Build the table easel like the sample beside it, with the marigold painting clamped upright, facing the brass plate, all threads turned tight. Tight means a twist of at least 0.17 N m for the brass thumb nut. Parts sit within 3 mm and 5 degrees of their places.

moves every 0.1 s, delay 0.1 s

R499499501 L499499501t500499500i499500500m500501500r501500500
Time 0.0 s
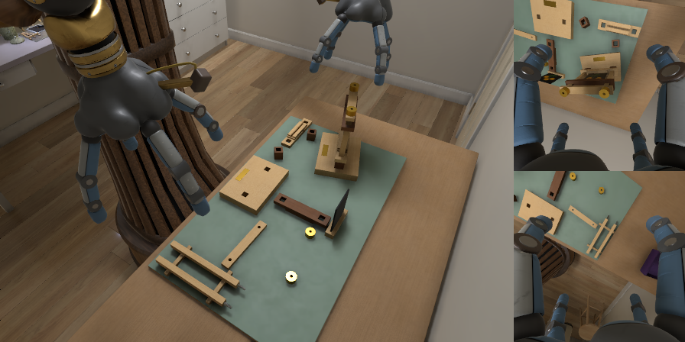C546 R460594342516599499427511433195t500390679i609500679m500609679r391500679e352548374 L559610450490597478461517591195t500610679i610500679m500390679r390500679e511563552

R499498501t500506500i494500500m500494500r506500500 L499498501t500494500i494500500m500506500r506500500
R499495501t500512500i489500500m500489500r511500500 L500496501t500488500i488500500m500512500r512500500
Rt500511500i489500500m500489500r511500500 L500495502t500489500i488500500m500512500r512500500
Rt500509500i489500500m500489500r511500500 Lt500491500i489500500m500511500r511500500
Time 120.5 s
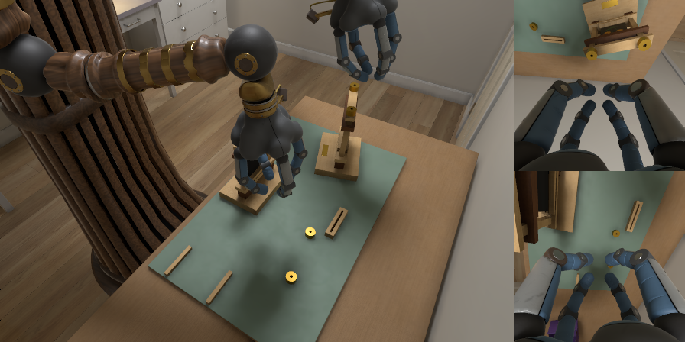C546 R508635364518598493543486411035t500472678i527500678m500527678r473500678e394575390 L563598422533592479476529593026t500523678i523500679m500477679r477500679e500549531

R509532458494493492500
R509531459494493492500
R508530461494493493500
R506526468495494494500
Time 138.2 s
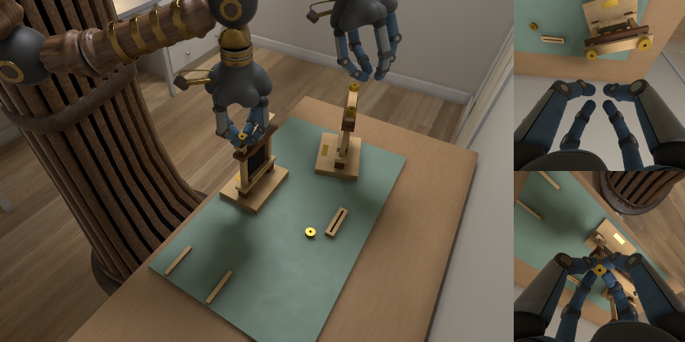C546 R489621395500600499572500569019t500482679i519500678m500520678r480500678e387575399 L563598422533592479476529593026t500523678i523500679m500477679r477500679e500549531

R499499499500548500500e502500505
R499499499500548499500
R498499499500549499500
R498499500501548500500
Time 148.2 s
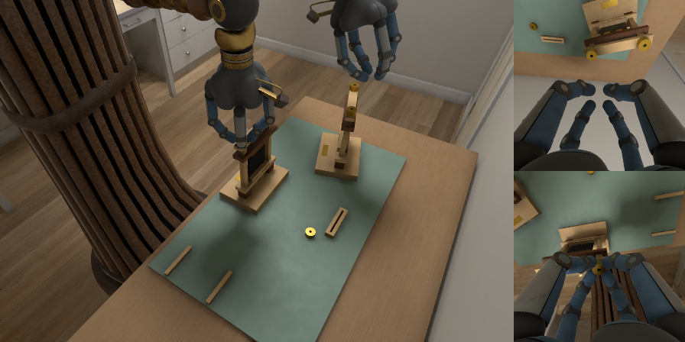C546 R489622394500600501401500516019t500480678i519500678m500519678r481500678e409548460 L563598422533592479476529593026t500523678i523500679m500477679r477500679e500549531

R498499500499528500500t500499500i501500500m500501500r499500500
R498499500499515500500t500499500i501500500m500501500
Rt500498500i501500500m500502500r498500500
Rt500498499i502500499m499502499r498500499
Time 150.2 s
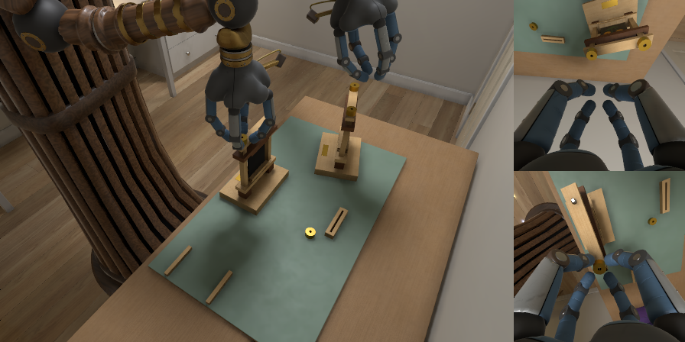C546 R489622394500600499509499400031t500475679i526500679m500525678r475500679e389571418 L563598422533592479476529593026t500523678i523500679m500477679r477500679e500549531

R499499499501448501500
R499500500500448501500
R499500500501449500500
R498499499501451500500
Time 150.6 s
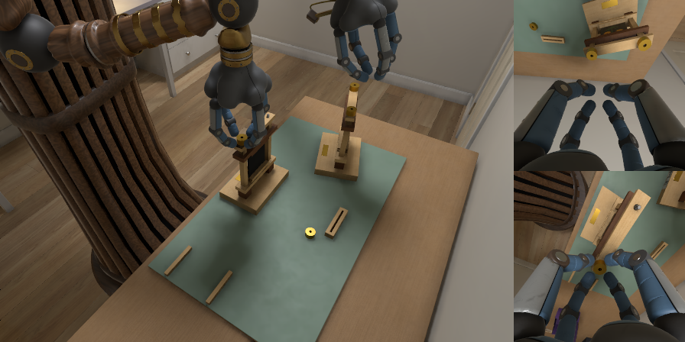C546 R489622394500600499578500437031t500475679i526500679m500525678r475500679e388574407 L563598422533592479476529593026t500523678i523500679m500477679r477500679e500549531

R498499499500452500500
R498500500500452500500e502501491
R499499499500452500500
R499499499500452500500
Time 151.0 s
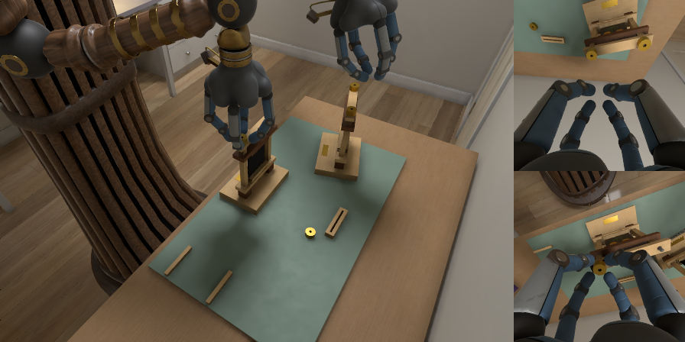C546 R489621394500600499600500506031t500475679i526500679m500525678r475500679e387574403 L563598422533592479476529593026t500523678i523500679m500477679r477500679e500549531

R499500500500452500500
R498500500500452500500
R498499499500452500500
R498499499500452500500
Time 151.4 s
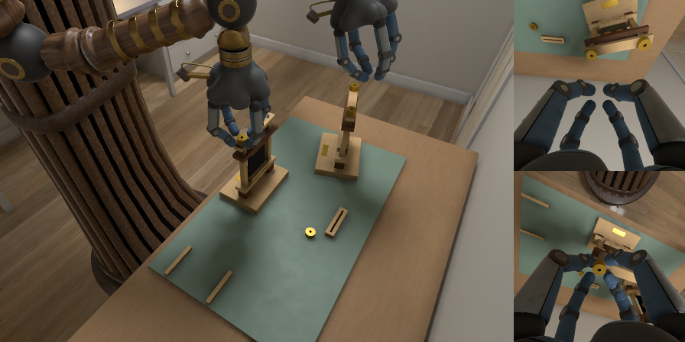C546 R489621394501600500569500572031t500475679i526500679m500525678r475500679e387574401 L563598422533592479476529593026t500523678i523500679m500477679r477500679e500549531

R499500499500452500500
R499500499500452500500
R498499500500452500500
R498499500500452500500e502500498
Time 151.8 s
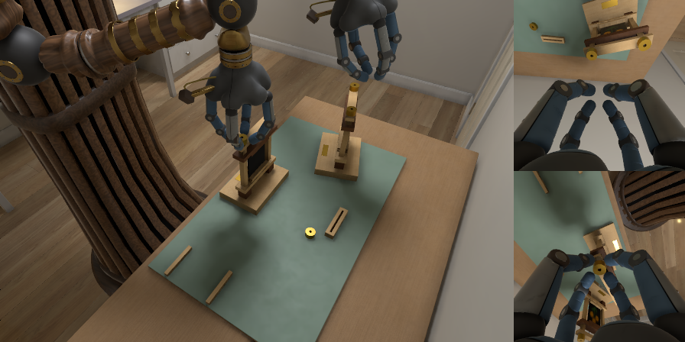C546 R489621394500600500502500600031t500475679i526500679m500525678r475500679e387575398 L563598422533592479476529593026t500523678i523500679m500477679r477500679e500549531

R498500499500452500500
R498500499500453500500
R499499500500457500500t500504500i496500500m500496500r505500500
R499499500500467500500t500505500
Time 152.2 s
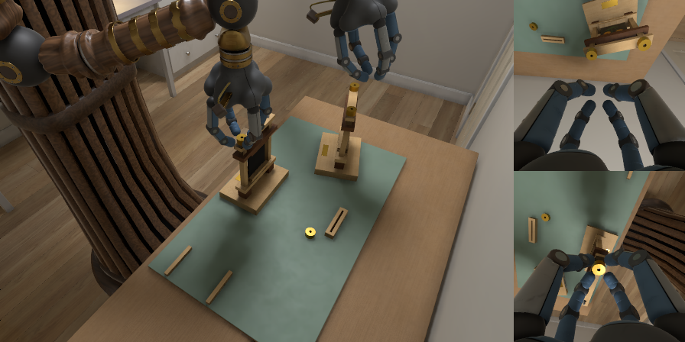C546 R489621394500600501436499577030t500476679i525500679m500525678r475500679e387575397 L563598422533592479476529593026t500523678i523500679m500477679r477500679e500549531

R498500499500479499500t500505500i495500500m500496500r506500500
R498500499500491499500t500505500i495500500m500496500r506500499
Rt500501500i495500500m501500500r501500499
Rt500502499i498500499m500498499r504500498
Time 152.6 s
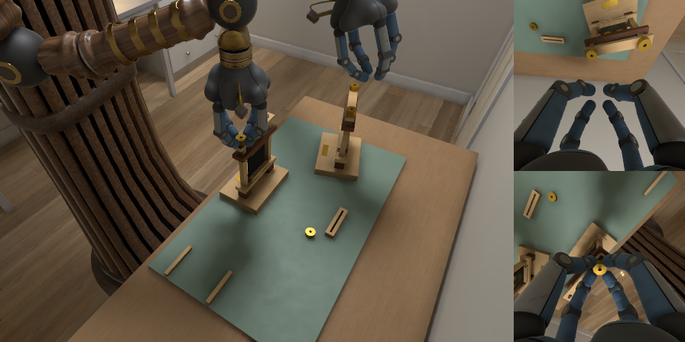C546 R489621394500600501423500563022t500480680i521500680m500522679r480500680e387575397 L563598422533592479476529593026t500523678i523500679m500477679r477500679e500549531

Rt500506496i492500495m500492495r509500495
R499500500500500500500t500508496i490500494m500489494r513500494
R499499500500503500500r512500494 L497500500t500505500i505500500m500495500r495500500
R498499500500512500500t500506497 L493504501499501502500t500510500i511500500m500490500r489500500
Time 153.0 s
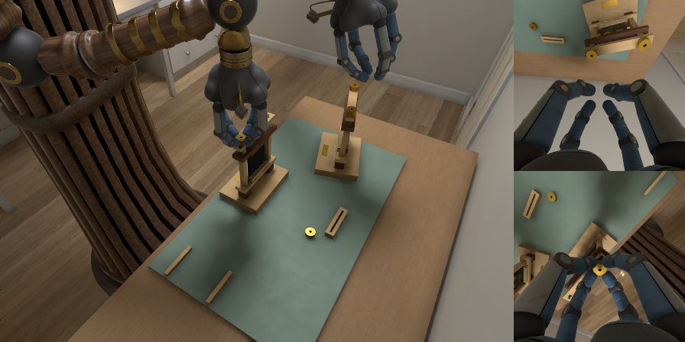C546 R489621394500600500424500565020t500481679i520500678m500521678r481500679e387575397 L563598422533592479476529593028t500524679i523500679m500476679r477500679e500549531

R498499499500523500500 L488509502497502504500t500515500i515500500m500485500r484500500
R498499500500535500500t500507496i489501494m500489495r512500494 L481516503495502507500t500517500i518500500m500482500r482500500
R499499500500543500500t500508496i487502493m499487494r513499493 L477521505493503509500t500518500i519500500m500481500r481500500
R499499499500547500500t500509495i486502492m499486493r515498492 L475523506492504510500t500517500i518500500m500482500r482500500
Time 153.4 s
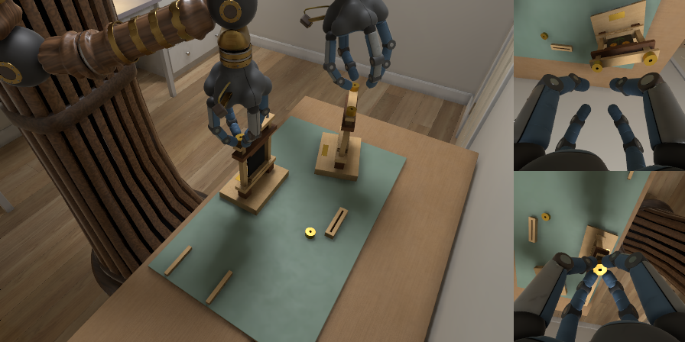C546 R489621394500600500464500593020t500481678i520499678m501521678r481501679e387575398 L556605423523593472476534591066t500544679i542500678m500458679r458500679e492553535

R499499499500548500500m498486493e502500504 L474524506492503510500
R499499500500548500500 L474525506493503511500
R499499500500549500500 L474525506493504511500
R499499500500548500500 L474525505492504511500
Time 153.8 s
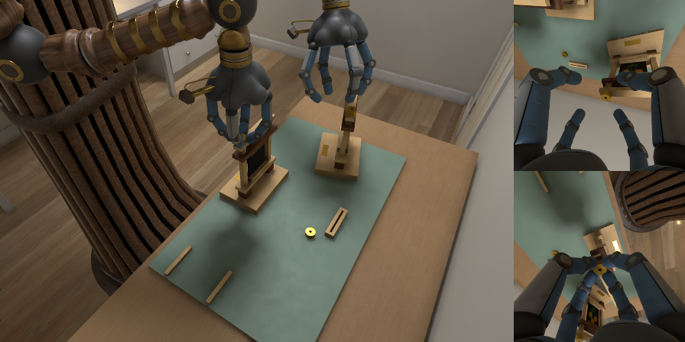C546 R489622395500600500537500593019t500481678i520499678m500520678r481501679e387575400 L544616425507591460475541588089t500555679i554500678m500446679r445500679e482557540

R498499499500548500500 L473525505492504511500
R498499499500548500500 L473525506493504511500
R499499499500548500500 L474525506493504511500
R499500499500548500500e503500506 L474525506492504511500
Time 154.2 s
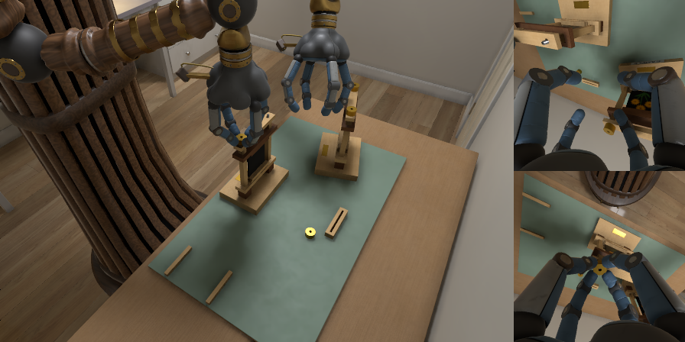C546 R489622394500600500590500544019t500481678i520499678m500520678r481501679e387574401 L532628427490585449473547584090t500555679i554500678m500446679r445500679e473559543

R499500499500549500500 L473525505492503511500
R498499500500549499500i486503493 L473525505492503510500
R498499500500548499500 L474525505493504510500
R498499499500548500500 L475524505493504510500
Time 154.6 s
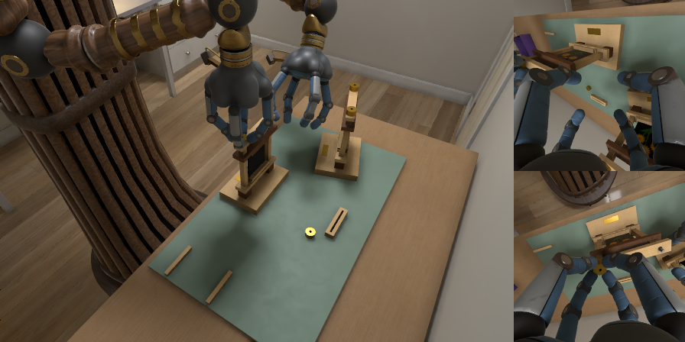C546 R489622394500600499596500471019t500481678i520500678m500520678r481501679e387574405 L520639429475575439469553579090t500555679i554500678m500446679r445500679e467561544

R499500499500549500500e504498508 L476523502493504510500
R499500499500550500500 L479521499494503509500
R499499500500551499500 L483518495495503508500
R499499500500552499500e503496521 L486515491495503507500
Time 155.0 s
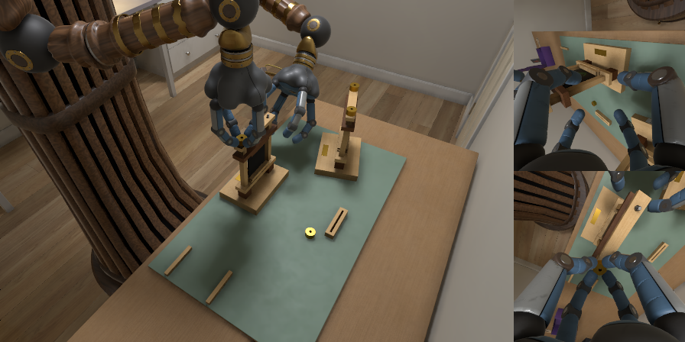C546 R489622394499600500549500413019t500482678i520500678m500520678r481501679e388573410 L511648428462564434465557575090t500555679i554500678m500446679r445500679e465564539

R498500499500553500500i486503492m498486492r514497492 L489512490496502506500
R498500499500553500500 L491509490497502504500
R498499500500553499500e509489539 L494506493499501502500
R499499500500553499500 L496503495500500502500
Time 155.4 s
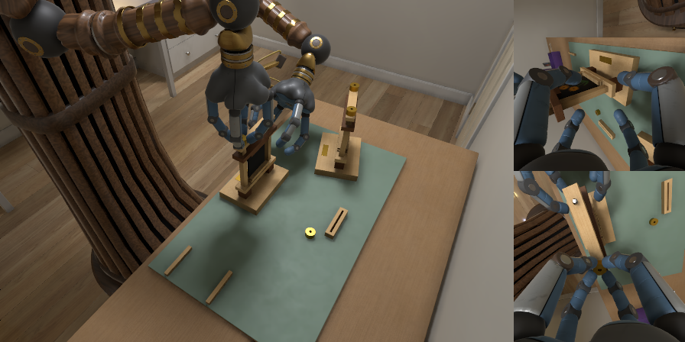C546 R489622394499600501469500405019t500481678i520500678m499520678r481500679e391569424 L507652424455558432464558573090t500555679i554500678m500446679r445500679e466566532

R499499500499553500500 L498500498500500501500
R498499500499553500500
R498499500499553500500
R498499500499553500500
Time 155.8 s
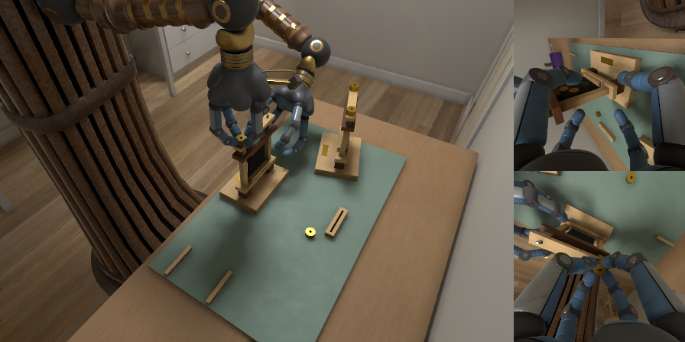C546 R489622394499600501409500457019t500481678i520500678m499520678r481500679e399560445 L507653424455557431463558573090t500555679i554500678m500446679r445500679e467566531

R498500500499552500500
R498500499499551500500t500508496i488502494m499488494r512499494
R498499500499541500500t500503499i495501498m500495498r505500498e528465533
R498499500499528500500t500499500i501500500m500501500r499500500e525468527
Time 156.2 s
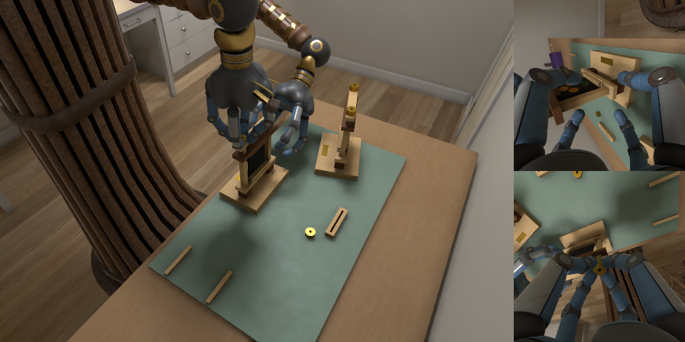C546 R489622394500600501404500529020t500481679i520500678m499521678r481500679e411545462 L507653424455557432463558573090t500555679i554500678m500446679r445500679e467566531

R498500500499514500500t500499500i501500500
R497500500499504500500t500498499i502500499m500501499r498499499
Rt500498499i502500499m500502499
Rt500497500i503500500m500504500r497500500
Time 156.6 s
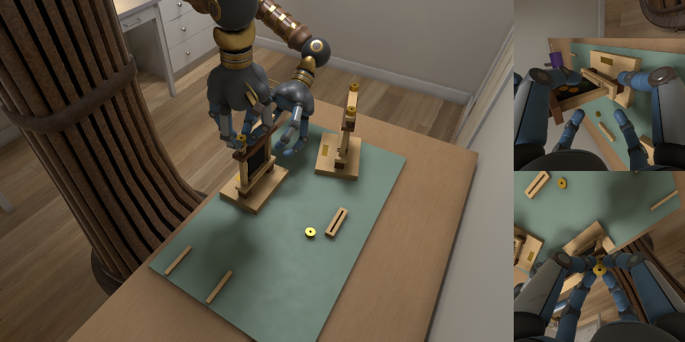C546 R489622394500600500409500542024t500479678i522500678m500522678r478499678e414540466 L507653424455557432463558573090t500555679i554500678m500446679r445500679e466566531

Rm500503500
R499500500500494500500t500498500i501500500m500500501r497500500 L498501499
R499500500500485500500t500498500i501500500m500500501r498500500 L498502498
R499499499500471500500 L496504495
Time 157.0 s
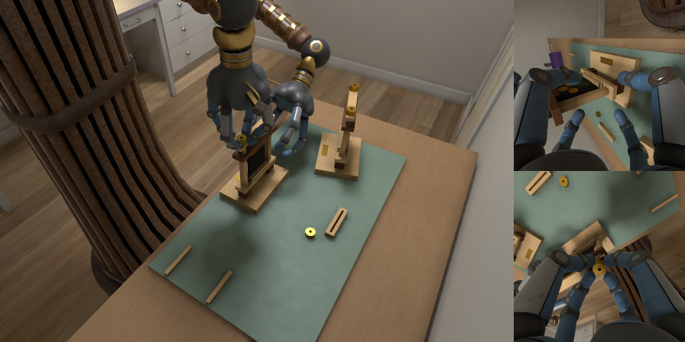C546 R489622395500600500405500531029t500476678i524500678m500525678r475500679e412542464 L507653423455557432463558573090t500555679i554500678m500446679r445500679e467566530

R498499498500459500500m500501500 L494505492
R498500499500453500500i501500501 L493507490
R498500499501451500500e476532463 L493508490
R498500499501450500500t500499500 L494508491
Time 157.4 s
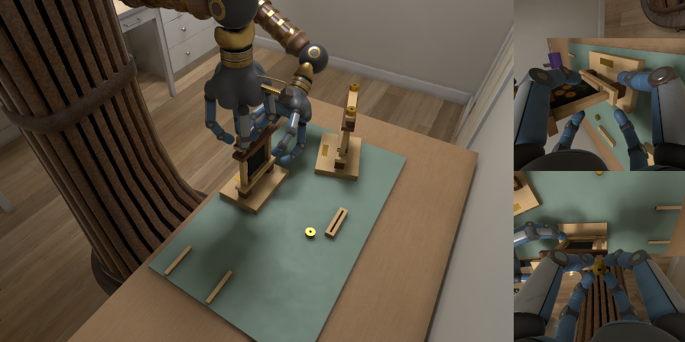C546 R489622394500600499407499464031t500475678i526500679m500525678r475500679e402555451 L505657419455557432463558573090t500555679i554500678m500446679r445500679e466567527

R499500500501449500500 L495507493
R499500500501450500500 L495507495
R499500499501450500500 L497505497
R498499499501450500500 L498504498
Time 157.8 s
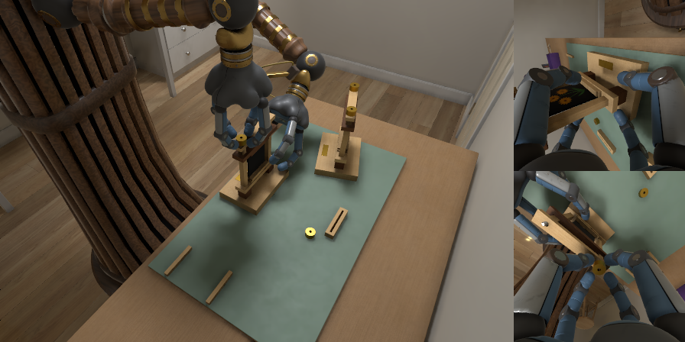C546 R489622394500600499459499409032t500474678i526500679m500525679r475500679e393566433 L503660417455557432463558573090t500555679i554500678m500446679r445500679e466568524

R498499499501450500500 L499504499
R499500500501450500500 L499504500
R498500500501450501500 L499504500
R498500499501451501500 L499505500t500501501
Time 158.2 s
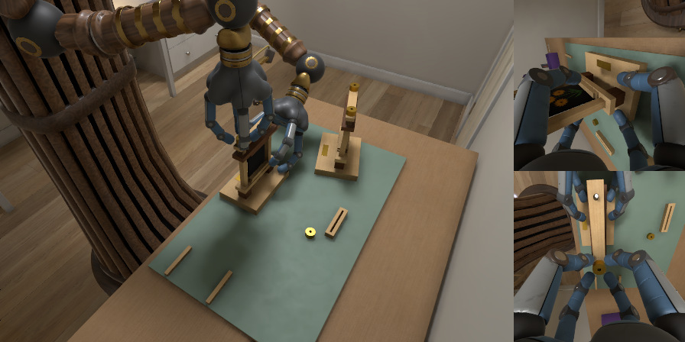C546 R489622395500600499535499406032t500474678i526500679m500526679r475500679e389572415 L503661417455557432463557573088t500553678i554500678m500446679r446498678e466568523

R499500499501451500500 Lt500502501r499503500
R500500499501450500500 Lt500504502r499504501
R499499499500450500500e501503485 Lr498506501
R499499498500451500500 Lt500505502
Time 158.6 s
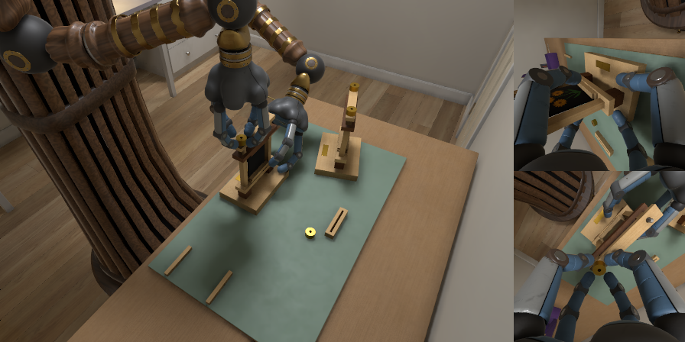C546 R489622394500600499590499457032t500474678i526500679m500526679r475500679e388574406 L503661417454557432462557573086t500552678i554500678m500446679r447496678e467568523

R499500499500452501500 L499504499t500506502r498507501
R499500500500452501500 Lr497507501
R499499499500452500500i499500500r501500500 Lt500507502r497508501
R499499499501461500500t500504500i495500500m500496500r505500500 Lt500507502r497509501
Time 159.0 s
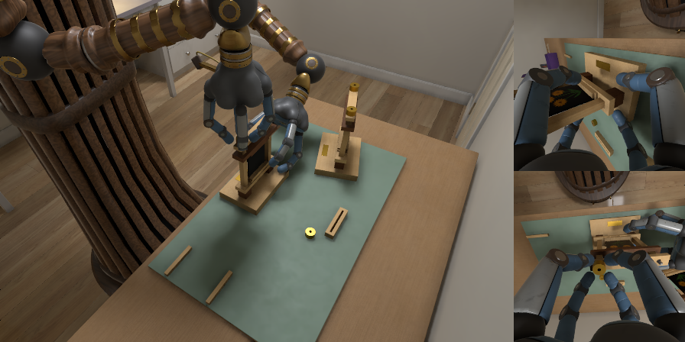C546 R489622394500600499596500530032t500474678i526500679m500526679r475500679e387574402 L503661417454557432463557573087t500552678i554500678m500446679r447497679e467568523

R499499500500473500500 Lt500508502r496509501
R499500499500486500500t500504500i494500500m500496500r505500500 Lr496510501
R499500499500495500500t500504500i494500500m500495500r505500500 Lt500508501
Rt500504500i499500499r501500500 Lt500509501
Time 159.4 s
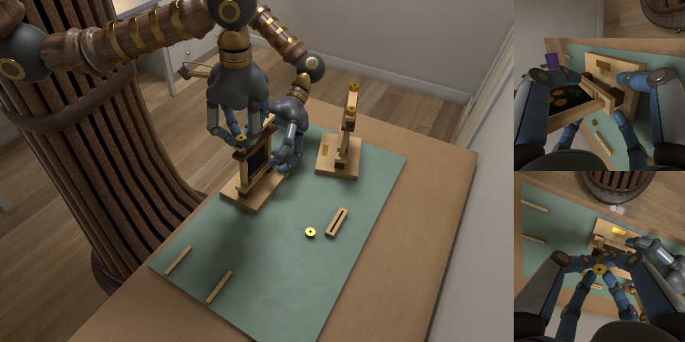C546 R489622394500600500584500554023t500479679i521500680m500521679r479500679e387575401 L503661417454557432463557573088t500553679i554500678m500446679r447498679e467568523

Rt500504500i500500499m500495500 Lr495510500
R499500500500501500500t500505497i488500494m500491495r511500494 Lt500509502
R499500500500507500500t500514491i475500486m500478486r524500486 Lr495510500
R499500499500515500500t500522485i465500477m500468477r534500477e501499505 Lr495510501
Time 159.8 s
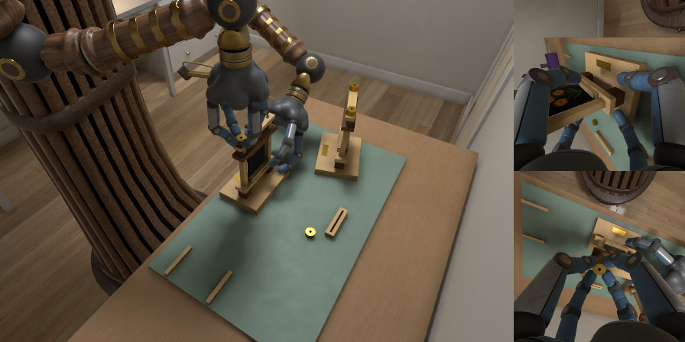C546 R489622394500600500587500550019t500481678i519499679m500519679r481500679e387575401 L503661417454557432463557573088t500554678i554500678m500446679r446499678e467568523

R499499499500528500500i466501477r534500477 Lr495511501
R499499500500540500500 Lr494511501
R499499500500547500500 Lt500509502
R499499500500549499500
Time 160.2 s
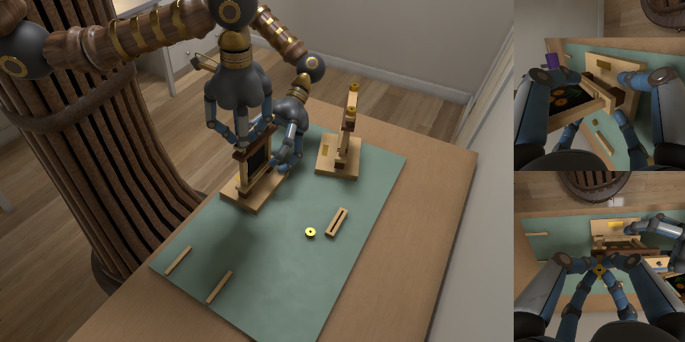C546 R489622394500600500600500496017t500481678i519499678m500518678r482500678e388574403 L503661417454557432463557573089t500554678i554500678m500446679r446499678e467568523

R499499500500549499500e501499511 Lt500509503r494511501
R499499500500549500500 Lt500510503
R499499499500550500500e503497513 Lr493511501
R499499499500551500500
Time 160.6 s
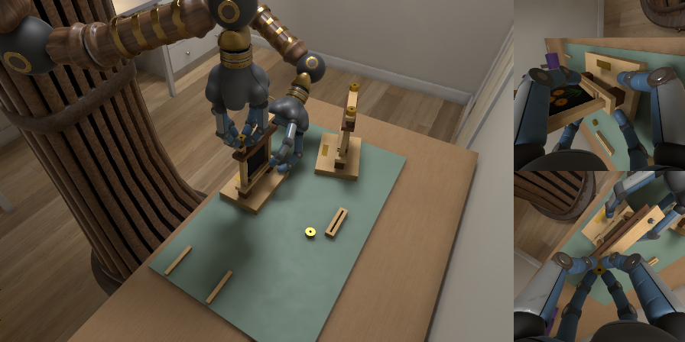C546 R489622394500600500570500428017t500481678i519499678m500519678r482500678e388573409 L503661417454557432463557573089t500554679i554500678m500446679r446500679e467568523

R499499500500552500500e504495523
R499499500500552500500
R499499500500552499500
R499499500499552499500 Lr492510502
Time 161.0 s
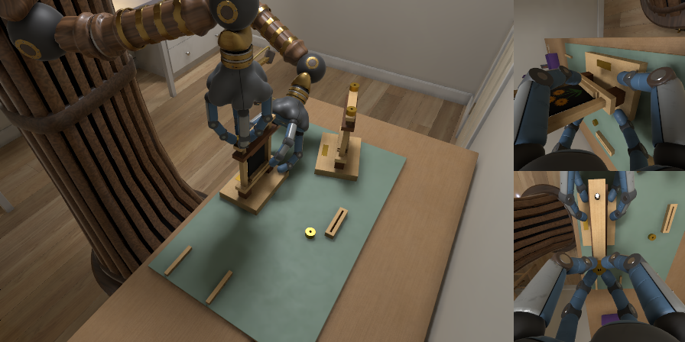C546 R489622394499600500497500400017t500481678i519499678m500519678r482500678e390570421 L503661417454557432463557573089t500554679i554500678m500446679r446500679e467568523

R499499500499552500500
R499499499500550500500
R499499500500545500500
R499499500499538500500 Lt500511501r491510501
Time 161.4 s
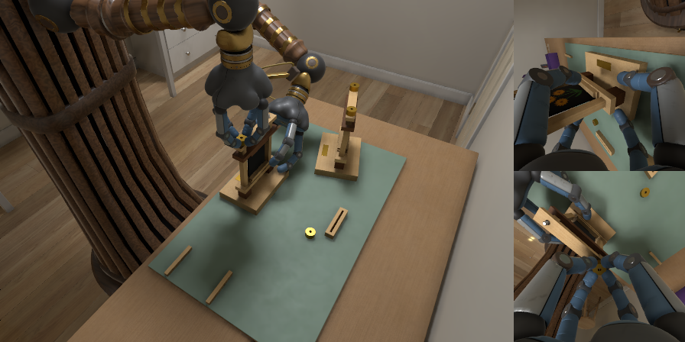C546 R489622394499600501429500429017t500481678i519498679m502518678r482501678e396563439 L503661417454557432463557573089t500554679i554500678m500446679r446500679e467568523

R499499499499528500500i466504478m496469478r532497478
R498499499499518500500
R498499499499510500500i466506477m494469478r531494478
R499499499500505500500 Lt500510502r490510501
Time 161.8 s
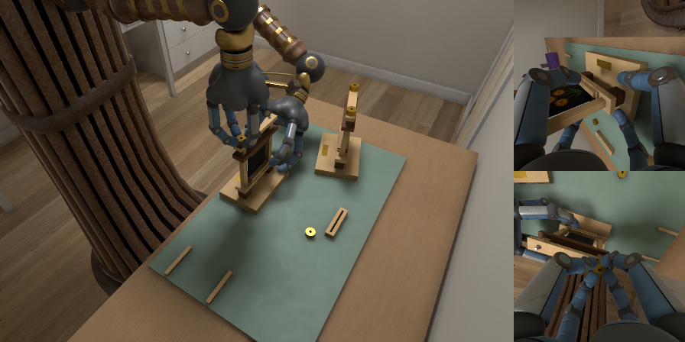C546 R489622395500600500411500454017t500481678i519497679m503518678r483502678e400558447 L503661417455557432463558573089t500555678i554500678m500446679r446500679e467568523

R499499499
R499499499500500500500
Ri466507477m493469478r531493479
Lt500509502r489509501
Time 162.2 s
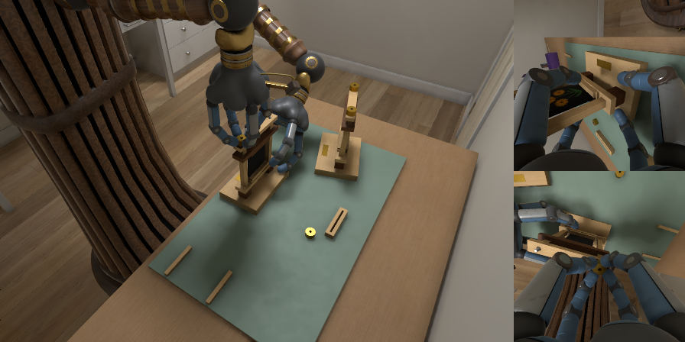C546 R489622394500600500411500455017t500481678i519497679m503518678r483502678e400558447 L503661417455557432463557573089t500555678i554500678m500446679r446500679e467568523

R499499500500504500500
R499499500500511500500t501521487i466508477m492469478r531493479
R499499499500516500500
R499499499500518500500
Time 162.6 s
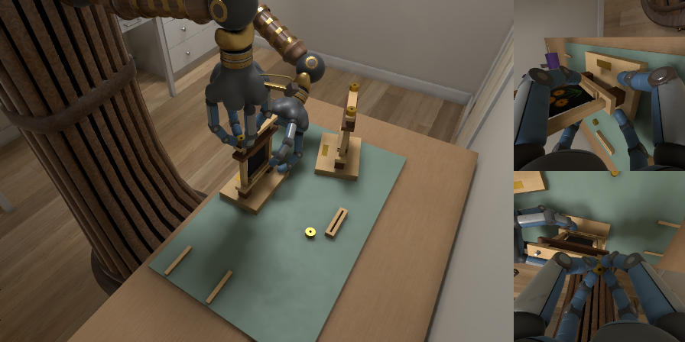C546 R489622394500600500406500467017t500481678i519498679m502518678r482502678e402556450 L503661417455557432463557573089t500554678i554500678m500446679r446500679e467568523

R499499499500515500500t501521487i466509477r531492479 Lr488509501
Lt500509502
hold
Rt501521487m491469478r531491479
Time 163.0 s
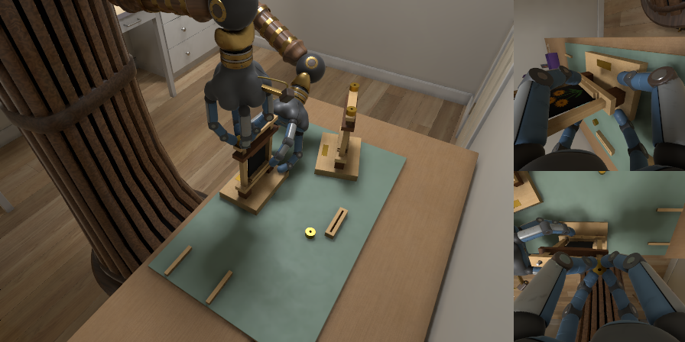C546 R489622394500600500402500479017t500481678i519498679m502519678r482502678e403554453 L503661417455557432463558573089t500554678i554500678m500446679r446500679e467568523

Lt500508502
Rt501521486i466510476m490469477r531490478 Lr487509501
Rt501521486
Rt501521486
Rt501516490i473504484m493475484r524496485 Lr487509502
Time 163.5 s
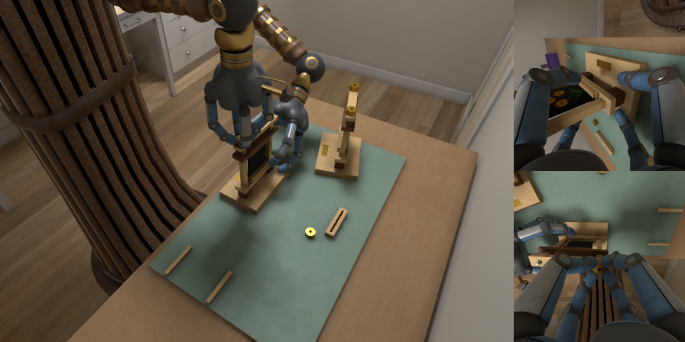C546 R489622394500600500402500478017t500481677i519498679m502519678r482501678e403554453 L503661417454557432463558573089t500554678i554500678m500446679r446500678e467568523

Rt500506497i490503495m497491495r509497495
Rt500499500i501500500m500501500r499500500
Rt500499500m500501500
Rt500498500i502501500m499501500r499499500 Lr486509502
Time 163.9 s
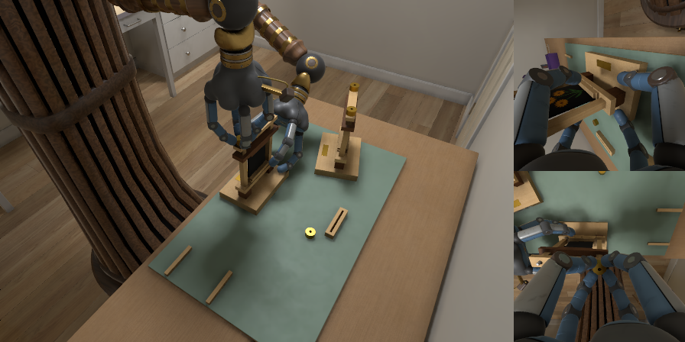C546 R489622394500600500402500479022t500479678i521497679m502521679r480502679e403553453 L503661417454557432463558573089t500554678i554500678m500446679r446500678e467568523

Rt500498499m499501499r498499499
Rt500497499i503501499m499503499r497499499
Rr497499499
Rt500499500i503500500 Lt500508503
